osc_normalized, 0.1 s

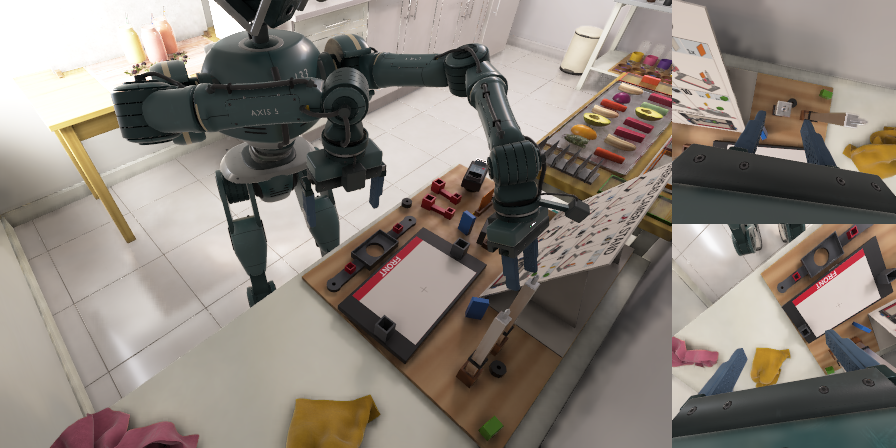R 481 7 1099, 0 0 -100, 0 100 0, 110. L 678 265 1017, 40 13 -91, 30 -95 0, 50. Base. Camera 912 -192 1544, -64 28 -71, 39 92 0

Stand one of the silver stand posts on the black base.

[0.000, 0.000, 0.000, 0.000, 0.000, 0.000, -1.00, 0.006, -0.001, -0.002, 0.000, 0.000, 0.000, 0.10, 0.000, 0.000, 0.000]
